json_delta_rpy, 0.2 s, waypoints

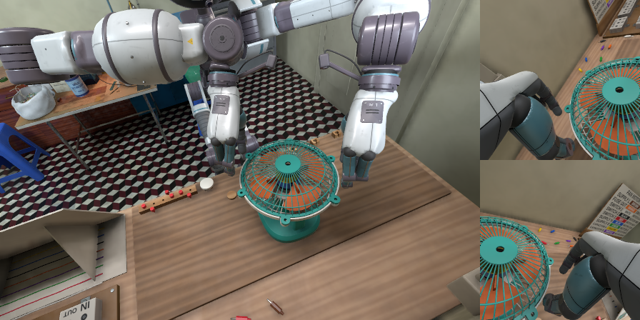R 748 -107 1035, -1 0 -100, 82 -58 -1, 29, tips 31 26 152, 22 97 155, 9 54 93. L 895 102 1034, -1 -1 -100, -82 58 1, 31, tips 25 -21 153, 24 -90 154, 9 -54 92. Base. Camera 1143 -180 1454, -67 14 -73, 35 93 -13

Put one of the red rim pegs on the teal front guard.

{"right": {"position": {"x": -7.5, "y": -9.5, "z": 25.0}, "rotation": {"roll": 0.0, "pitch": 0.1, "yaw": -0.1}, "grip": 0.31, "thumb": {"thumb_x": -10.0, "thumb_y": -7.0, "thumb_z": 1.0}, "index": {"index_x": -0.4, "index_y": 0.8, "index_z": 0.0}, "middle": {"middle_x": 0.0, "middle_y": 0.0, "middle_z": 0.1}}, "left": {"position": {"x": 5.3, "y": 9.0, "z": 25.0}, "rotation": {"roll": 0.1, "pitch": 0.0, "yaw": 0.0}, "grip": 0.32, "thumb": {"thumb_x": -3.0, "thumb_y": 3.0, "thumb_z": 0.0}, "index": {"index_x": -2.0, "index_y": -8.0, "index_z": 1.0}, "middle": {"middle_x": 0.0, "middle_y": 0.0, "middle_z": 0.1}}, "base": {"forward": 0.0, "left": 0.1, "turn_left": 0.0}}
